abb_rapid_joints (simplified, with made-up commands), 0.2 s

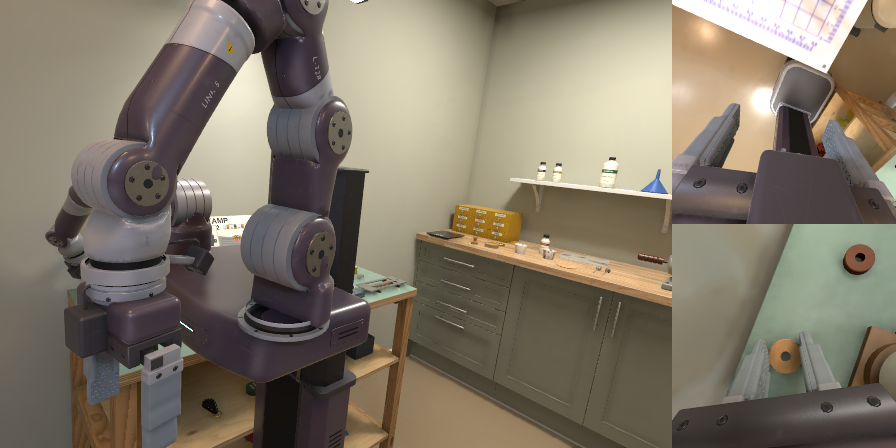R joints 76 76 17 41 -45 47 -74, 81 -762 878, -46 -25 -85, -49 87 1, 35. L joints 11 -9 24 133 0 33 0, 274 231 1103, -1 0 -100, 20 -98 0, 94. Torso joints 812. Base. Camera 376 591 1363, -69 -70 -18, -72 69 10
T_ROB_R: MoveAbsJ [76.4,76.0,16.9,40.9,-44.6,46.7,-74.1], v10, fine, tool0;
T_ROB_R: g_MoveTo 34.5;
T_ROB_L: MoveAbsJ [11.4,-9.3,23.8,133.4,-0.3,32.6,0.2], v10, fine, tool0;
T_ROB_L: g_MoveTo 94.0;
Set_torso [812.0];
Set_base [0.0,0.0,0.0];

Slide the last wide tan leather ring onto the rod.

T_ROB_R: MoveAbsJ [76.0,71.8,18.5,43.9,-44.5,46.2,-73.4], v100, fine, tool0;
T_ROB_R: g_MoveTo 24.6;
T_ROB_L: MoveAbsJ [11.5,-9.3,23.9,133.4,-0.3,32.6,0.1], v10, fine, tool0;
Set_base [0.1,0.0,0.0];
